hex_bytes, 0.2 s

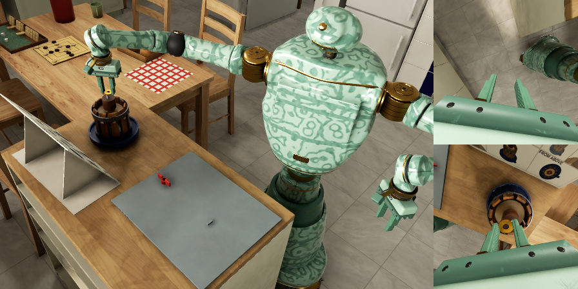R -374 806 1194, 0 100 0, -99 0 12, 29. L 523 884 685, -1 100 0, -19 0 98, 40. Base. Camera 1033, 2 66 75, 100 -4 0

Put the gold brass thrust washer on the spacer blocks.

7A0854830800800800FFF800800800800800800A36800800800
